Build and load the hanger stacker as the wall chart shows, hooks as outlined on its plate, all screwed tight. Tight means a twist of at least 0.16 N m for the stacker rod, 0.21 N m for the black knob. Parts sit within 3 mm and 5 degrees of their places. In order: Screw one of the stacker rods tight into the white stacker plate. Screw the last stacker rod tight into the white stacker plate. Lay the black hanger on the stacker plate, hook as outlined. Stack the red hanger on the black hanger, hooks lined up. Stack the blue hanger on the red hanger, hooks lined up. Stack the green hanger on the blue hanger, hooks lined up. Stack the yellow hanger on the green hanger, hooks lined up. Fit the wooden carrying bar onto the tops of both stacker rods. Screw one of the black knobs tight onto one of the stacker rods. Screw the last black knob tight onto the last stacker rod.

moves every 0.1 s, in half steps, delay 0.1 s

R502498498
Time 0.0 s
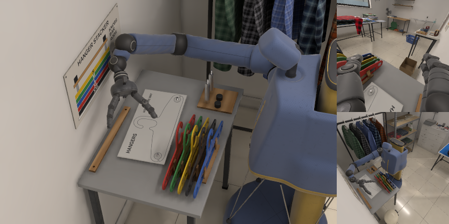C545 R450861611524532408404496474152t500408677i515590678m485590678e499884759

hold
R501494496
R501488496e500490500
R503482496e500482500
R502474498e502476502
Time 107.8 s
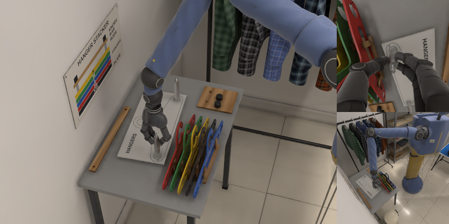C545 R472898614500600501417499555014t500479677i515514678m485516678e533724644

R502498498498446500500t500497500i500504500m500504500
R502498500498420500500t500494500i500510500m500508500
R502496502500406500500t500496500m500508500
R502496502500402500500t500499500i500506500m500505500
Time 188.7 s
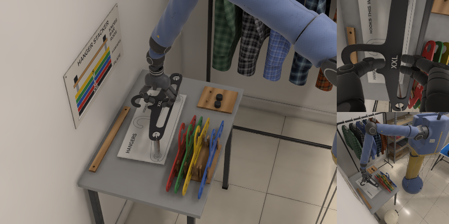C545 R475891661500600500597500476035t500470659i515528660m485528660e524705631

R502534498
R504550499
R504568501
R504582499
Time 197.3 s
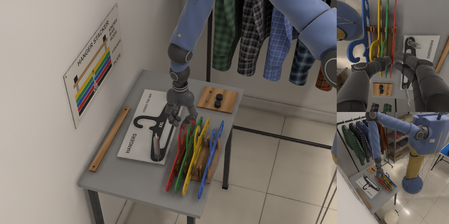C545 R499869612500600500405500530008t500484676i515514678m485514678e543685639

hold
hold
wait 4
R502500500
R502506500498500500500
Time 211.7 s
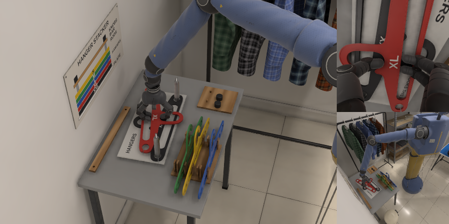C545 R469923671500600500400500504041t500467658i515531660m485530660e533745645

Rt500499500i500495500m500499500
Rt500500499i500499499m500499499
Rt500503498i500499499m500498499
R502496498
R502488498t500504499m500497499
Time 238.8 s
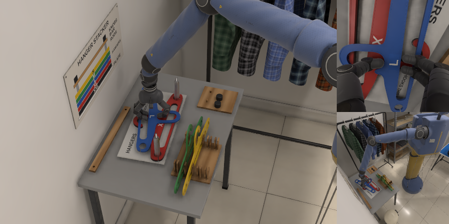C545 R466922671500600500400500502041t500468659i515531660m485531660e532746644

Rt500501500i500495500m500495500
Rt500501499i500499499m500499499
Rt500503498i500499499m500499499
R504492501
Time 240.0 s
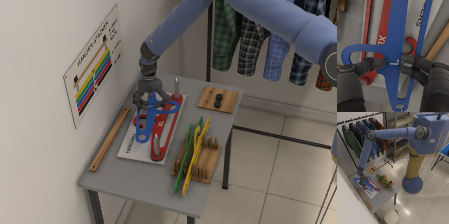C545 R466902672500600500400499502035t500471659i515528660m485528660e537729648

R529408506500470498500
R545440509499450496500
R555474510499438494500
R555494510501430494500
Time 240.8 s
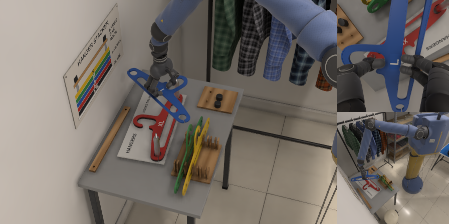C545 R481883674503600502424503435035t500471659i515528660m485528660e542705647

R508496485496428499500
R501496482496430499500
R493496479498430502500
R489498478498430502500
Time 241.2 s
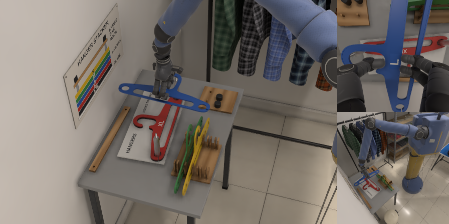C545 R483883671503600502468502405035t500471659i515528660m485528660e540702644

R483496475498428502500
R483496477498430502500
R485496480498430502500
R487496480498430502500
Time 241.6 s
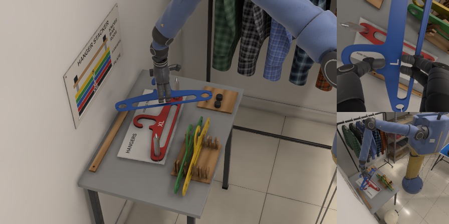C545 R479883666501600501521501402035t500471659i515528660m485528660e536701641

R488494482498428502500
R492494487498428502500
R495494491498430502500
R497494493500432500500
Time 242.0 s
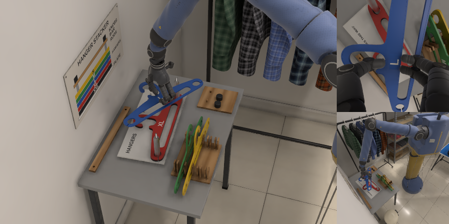C545 R476883663500600500568500427035t500471659i515528660m485528660e533700637

R499494494500432500500
R501500494500444500500
R504512499500462500500
R504516501500478500500
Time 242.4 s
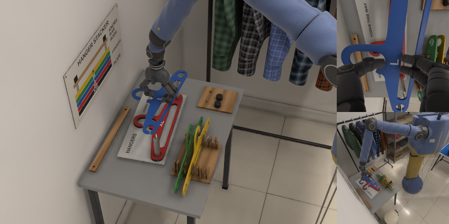C545 R475883661500600500594500466035t500471659i515528660m485528660e529700634

R504510501500490502500
hold
hold
R502494498500500500500
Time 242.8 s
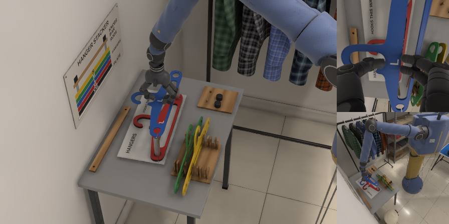C545 R475886661500600500597500477035t500471659i515528660m485528660e528702634

R502496498
hold
R502502498500502500500
R498510498502504498500
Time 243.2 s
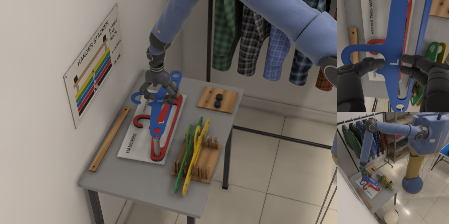C545 R475885661500600500597500477035t500471659i515528660m485528660e528702634

R498520498
R500528498
R502530500
R504532501
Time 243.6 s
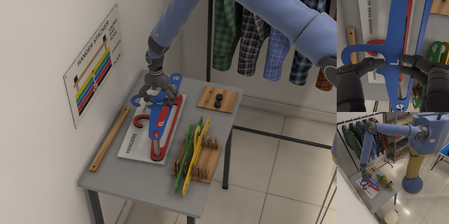C545 R474890661501600501597499475035t500471659i515528660m485528660e528707635

R504540501
R504552499
R504568499
R502578498
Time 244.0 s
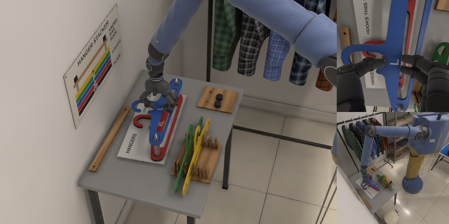C545 R475900661501600501597499475035t500471659i515528660m485528660e527716637

R502574498
R504560499
R504542499
R502524498
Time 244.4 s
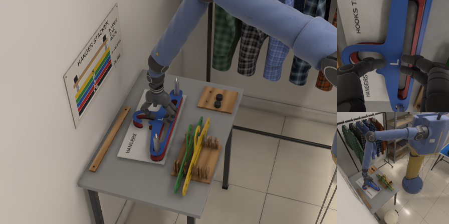C545 R474916661501600500597499475035t500471659i515528660m485528660e529732641

R504512499
hold
R502500500
hold
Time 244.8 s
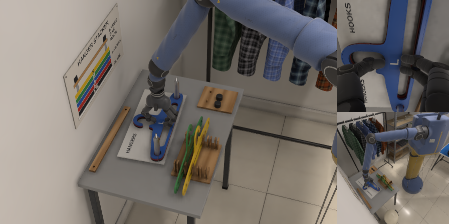C545 R475920661501600501597499475035t500471659i515528660m485528660e530737642

R502496500
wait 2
Rt500503499i500497499m500497499
Rt500501500i500499500m500499500
Rt500498500i500502500m500502500
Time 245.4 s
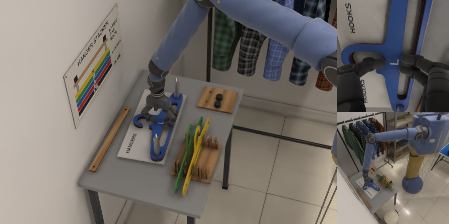C545 R474920661501600501597499475035t500471659i515528660m485528660e530737642

Rt500497500i500503500m500503500
Rt500495500i500506500m500505500
Rt500495500m500505500
Rt500497500m500503500
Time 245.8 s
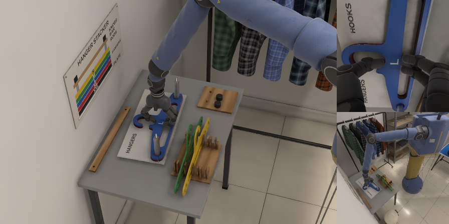C545 R474920661501600501597499475043t500467659i515532660m485532660e530737642

hold
R504486501
R504468501
R502456498
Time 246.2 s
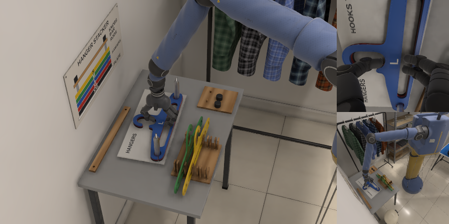C545 R474919661501600501597500475047t500465659i515534660m485534660e529736642

R502456498
R502468498
R502482500
R504494501
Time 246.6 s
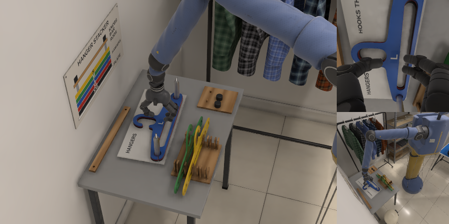C545 R474912661501600501597500475047t500465659i515534660m485534660e528728640

hold
hold
Rt500514503i500492504m500492504
Rt500511506
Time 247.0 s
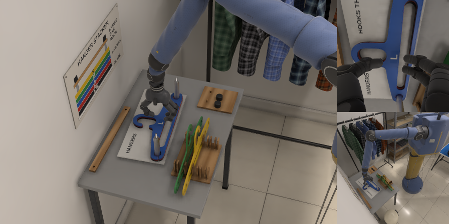C545 R474912661501600501597499475046t500465659i515534660m485534660e528728640

Rt500512505i500492504m500492504
Rt500514501i500492503m500492503
Rt500516499i500492503m500492503
Rt500515499i500492503m500492503
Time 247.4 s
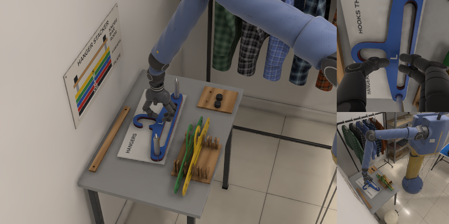C545 R474912661501600501597499475018t500483664i515523666m485524666e528728640

Rt500509500i500492502m500492502
Rt500504501i500492502m500492502
Rt500500502i500492502m500492502
Rt500499502i500492501m500492501
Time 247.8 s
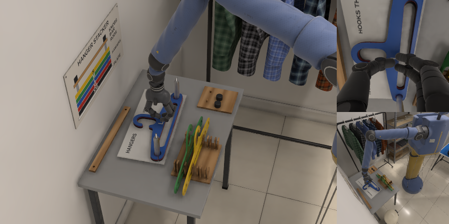C545 R474912661501600501597499475000t500494664i515514669m485514669e528728640

Rt500499502i500495502m500494502
Rt500499502i500498503m500498503
R504496499502502502500t500498503i500501504m500501504
R507490493507516509500t500497505i500503504m500503504
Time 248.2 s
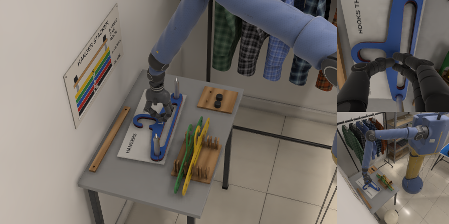C545 R474912661501600501597500475000t500493668i515509673m485509673e528728640

R513480484514530516500t500495506i500504504m500505504
R518470474517546525500t500495505i500504503m500504503
R523464469516558529500t500494504m500503502
R523462467510564530500t500496503
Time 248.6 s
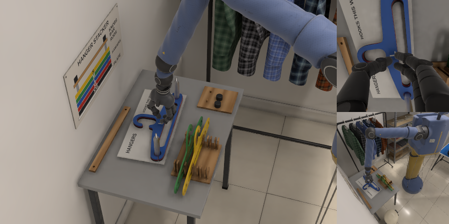C545 R477908657489599512586516451004t500487674i515514677m485514677e528721639

R521460467506568531500
R519458468500568530500
R517456466496566530500
R515450468492568529500e507472497
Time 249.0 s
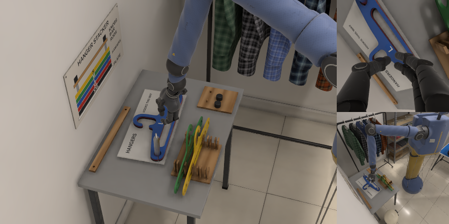C545 R480899651476594523547532418008t500484677i515514678m485514678e530712638

R515448468486568528500
R513446466482566526500
R513444466480566525500
R513442466476566523500
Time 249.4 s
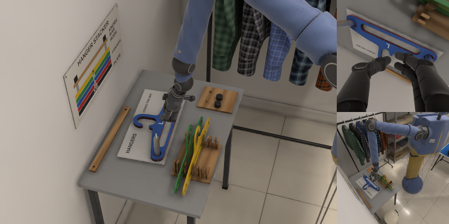C545 R483889644470591527495527404008t500484677i515514678m485514678e532703638

R513444466475566521500
R513446464473566518500
R518448462469566516500
R522452461470566512500
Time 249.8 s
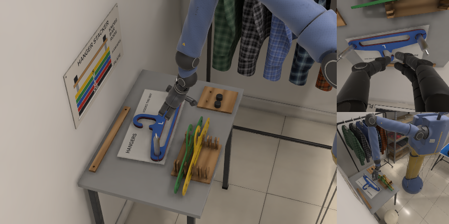C545 R486877636469592525447505415008t500484677i515514678m485514678e538693638

R526454457468568509500
R533460454469568506500
R537464453469568502500
R542470450470568496500
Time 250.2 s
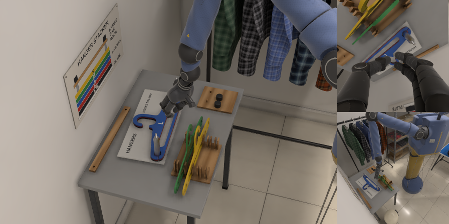C545 R492868627474595518413485453008t500484677i515514678m485514678e545685640

R544476450473568492500
R548480450475568488500e511494506
R548484450476566482500
R540496459479554479500
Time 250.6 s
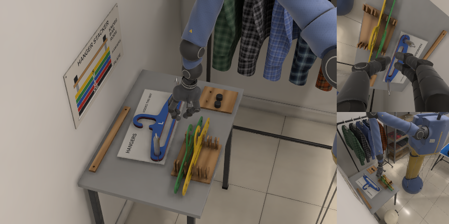C545 R501864616487599509401486504008t500484677i515514678m485514678e550681642

R529508468483538481500
R519524483490522486500
R509530493495510493500
R504520499
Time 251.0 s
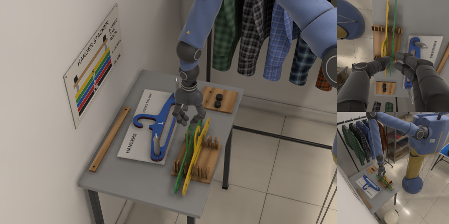C545 R507867610500600501404499529008t500484677i515514678m485514678e549684643

R504506499
hold
hold
R502500498
